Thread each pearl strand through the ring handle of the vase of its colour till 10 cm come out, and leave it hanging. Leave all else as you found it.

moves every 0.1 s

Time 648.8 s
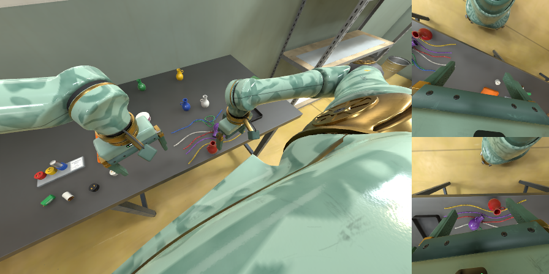C557 R523616321500600499423500437110e595555328 L456592290499600500422499437110e401517249

R500500500500500500460
R498498502500505500460
R495494506500512500460
R493494511500517500475
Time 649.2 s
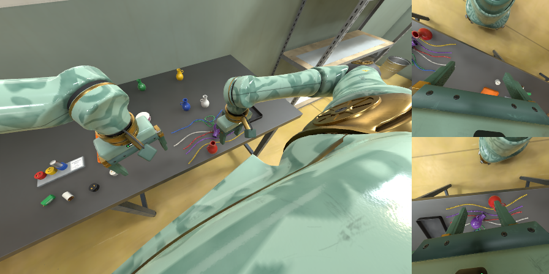C557 R522615323500600499416500446048e594555329 L456592290499600500422499437110e401517249

R492496513500519500500 L500499499
R491499513500519500500
R490502514500519500500
R490505514500519501500
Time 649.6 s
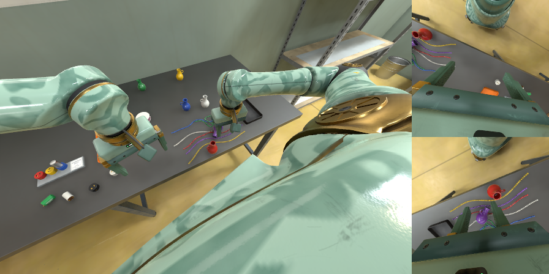C557 R518615329500600499404500471046e591558331 L456592290499600500422499437110e401517249

R490507514500518501500
R490510515500518500500
R490512515500519500500
R490514514501519500500
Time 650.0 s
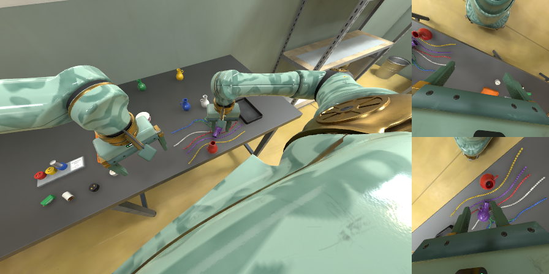C557 R514620336500600499400500499046e587562332 L456592290499600500422499437110e401517249

R491516514501519501500
R491518513500518501500
R492519512500519501500
R493520511500518500500
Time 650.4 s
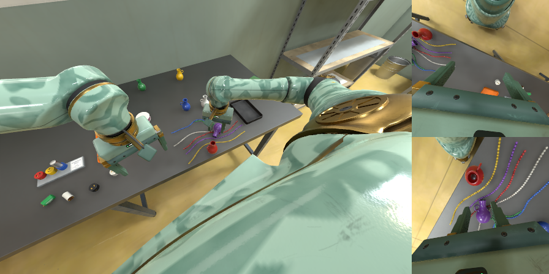C557 R510628341500600499403500526046e583567332 L456592290499600500422499437110e401517249

R494519509500516500500
R496514506500512500500
R498506503
hold
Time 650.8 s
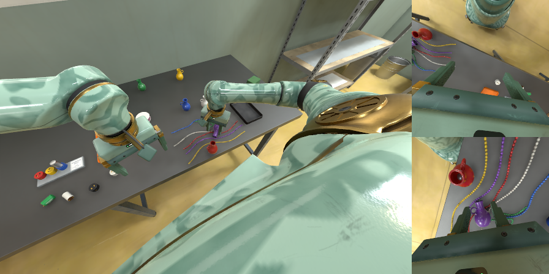C557 R508633343500600498408501539046e580570332 L456592290499600500422499437110e401517249

R500499499501500501500
hold
hold
R501501500
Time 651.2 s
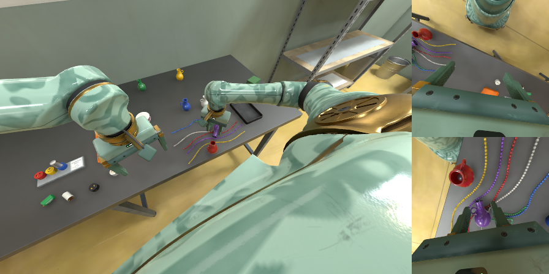C557 R508633343499600499408500539046e580570332 L456592290499600500422499437110e400517249

R502507499
R503514498500499499500
R503519498
R501521499
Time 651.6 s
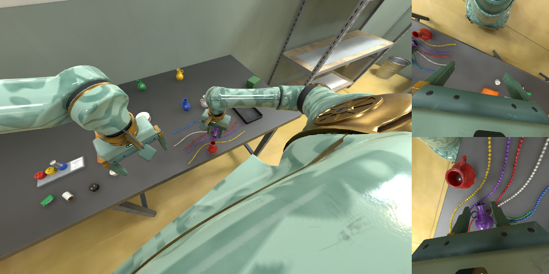C557 R509639342500600499408501538046e580572331 L456592290499600500422499437110e400517249

R501518500501500500500
R500513500
R500507499
hold
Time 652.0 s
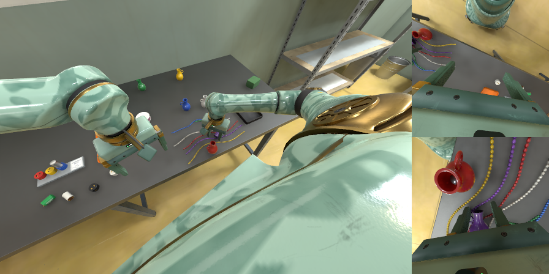C557 R509645342500600499408500538046e580575329 L456592290499600500422499437110e400517249

hold
hold
hold
R500499500500500500497
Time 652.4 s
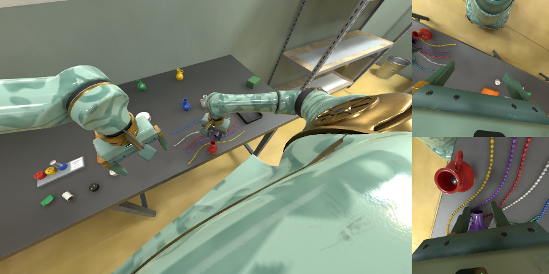C557 R510645342500600499408500538046e580575329 L456592290499600500422499437110e401517249

hold
R500500500500500500497
hold
R500500500500500500497
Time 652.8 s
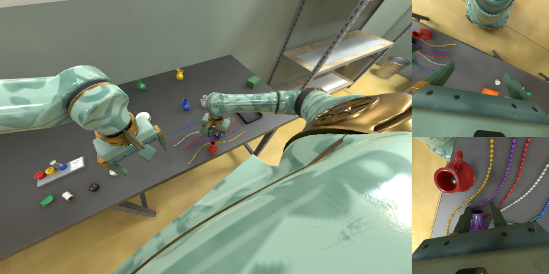C557 R510645342500600499408500538037e580575329 L456592290499600500422499437110e401517249

hold
R501499500500500500497
hold
R500499499500500500497
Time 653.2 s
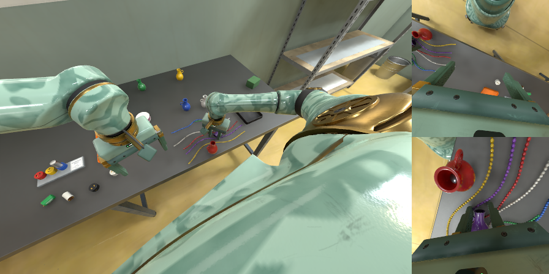C557 R510645342500600499408500538031e580575329 L456592290499600500422499437110e401517249

hold
R500500499500500500497
R500500500
R500500500500500500497
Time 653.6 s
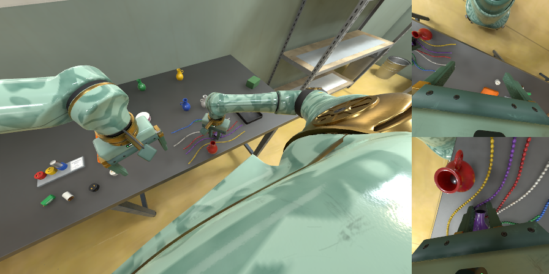C557 R510645342500600499408500538025e580575329 L456592290499600500422499437110e400517249

hold
R500499500500500500497
hold
hold
R501494502
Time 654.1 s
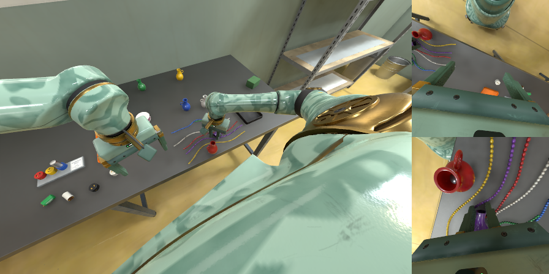C557 R510645342500600499408501538024e580575329 L456592290499600500422499437110e401517249

R503485505501499500500
R504478507
R504475507
R505475508500500500497
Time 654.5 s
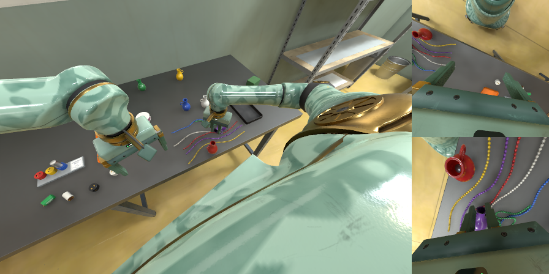C557 R511635346500600500407500538022e581570331 L456592290499600500422499437110e400517249

R505475508
R505476508500500500497
R503483505
R501493502499500500497
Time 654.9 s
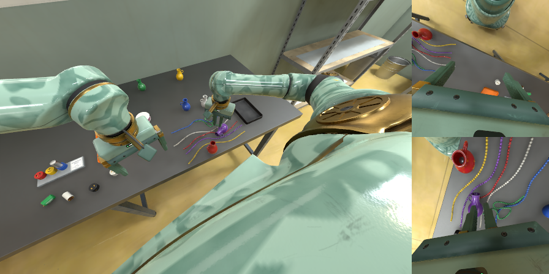C557 R513627349500600500407500538013e583565332 L456592290499600500422499437110e400517249

hold
R500500500500500500497
hold
R500499499500500500497
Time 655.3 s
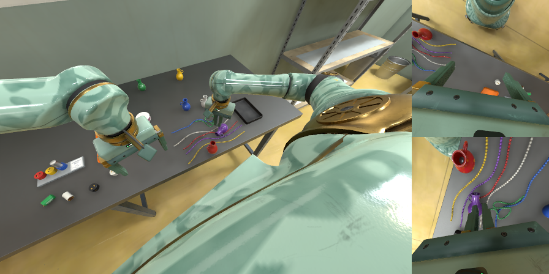C557 R513627349500600500407500538003e583565333 L456592290499600500422499437110e400517249

hold
R500500500500500500497
hold
R500499499500500500540
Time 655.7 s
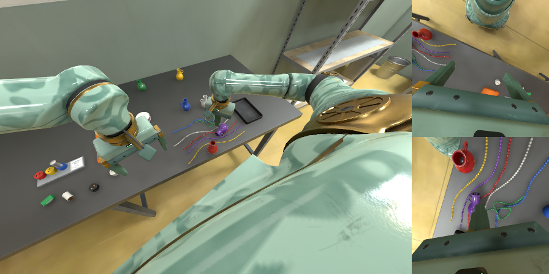C557 R513627349500600499407500538003e583565333 L456592290499600500422499437110e401517249

R501499497498504502540
R501501495495509504527
R502504493493513505500
R502508492492513504500
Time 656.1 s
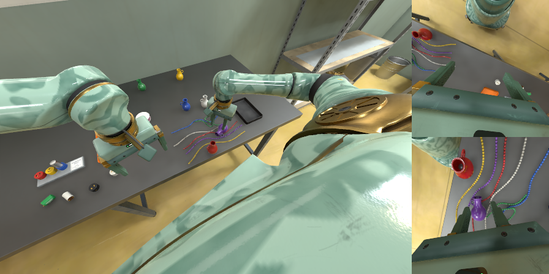C557 R513628347494600493413499550046e586564332 L456592290499600500422499437110e400517249

R501510493492512504500
R501512494493512504500
R501508497495508503500
hold
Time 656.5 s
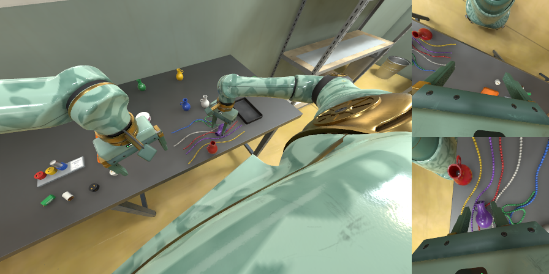C557 R514633345488598485421500561046e588564330 L456592290499600500422499437110e400517249

R500500499
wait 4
R500499499
hold
hold
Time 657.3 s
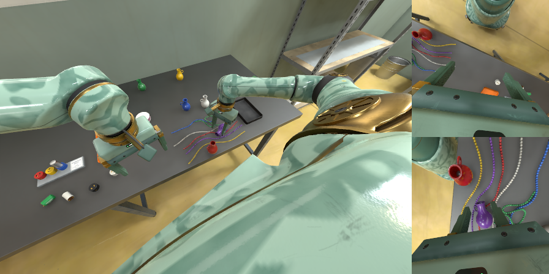C557 R514633344488598485421500561046e588564330 L456592290499600500422499437110e401517249

R499506498
R498514497
R498519497499500501500
R498519498
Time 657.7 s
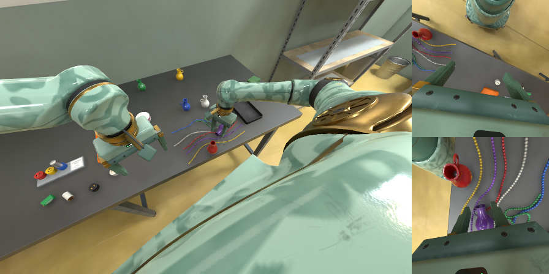C557 R513639343488598484421500561046e587567329 L456592290499600500422499437110e401517249

R498516497
R499511498
R499505499
hold
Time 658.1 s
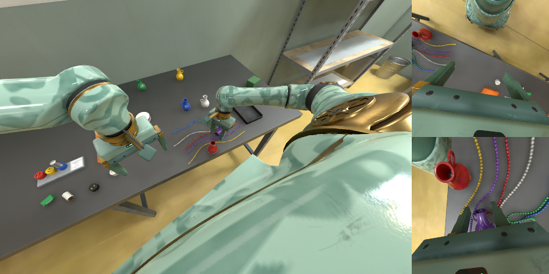C557 R512643343487598484421500561046e586569329 L456592290499600500422499437110e401517249

hold
hold
R500500499500500500497
hold
R500500499500500500497
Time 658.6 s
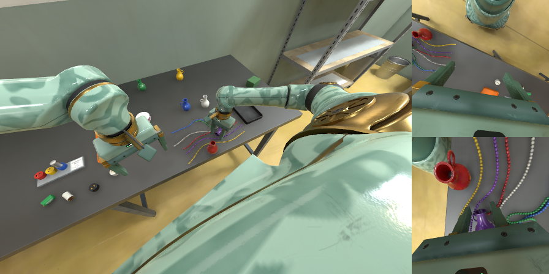C557 R512643343487598484421500561039e586570329 L456592290499600500422499437110e401517249

hold
R500499500500500500497
hold
R500499500500500500497
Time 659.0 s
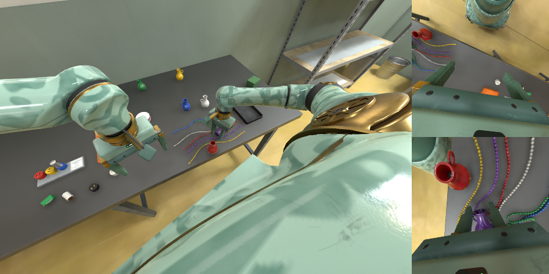C557 R512643343487598484421500561033e586570329 L456592290499600500422499437110e401517249

hold
R501500500500500500497
hold
R500500499500500500497
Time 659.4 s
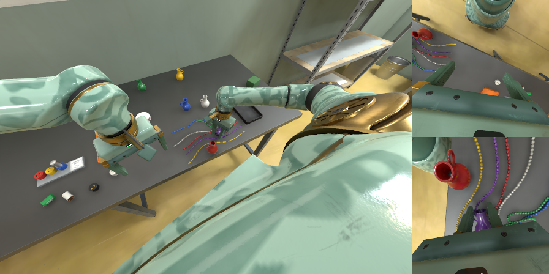C557 R512643343487598484421500561027e586569329 L456592290499600500422499437110e400517249

hold
R500499499500500500497
R500499500
R500499500500500500497
hold
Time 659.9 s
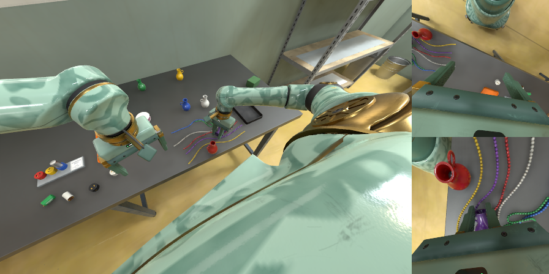C557 R512643343487598484421500561024e586570329 L456592290499600500422499437110e400517249

R501496501
R502490504
R503484507501501500500
R503480508
